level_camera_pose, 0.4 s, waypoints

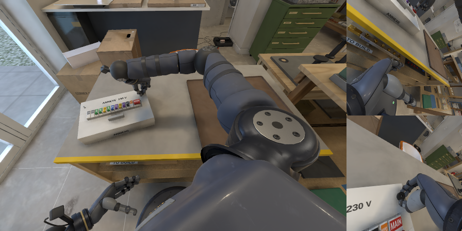R -168 466 516, 1 100 1, 34 -1 94, 15, tips 12 29 124, 20 61 127, 5 56 124, -10 43 56, -22 42 51. L -134 520 56, 98 18 9, 16 -42 -89, 96, tips 15 12 123, 21 -106 124, 4 -106 125, -13 -107 122, -28 -104 102. Base. Head -43 53. Camera 544, 0 79 61, 100 0 0
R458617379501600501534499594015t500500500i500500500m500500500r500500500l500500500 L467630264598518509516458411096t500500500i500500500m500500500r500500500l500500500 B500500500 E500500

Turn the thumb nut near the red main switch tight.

R457617379501600501563499578001t511529489i500479492m500491496l501500500 L466630264
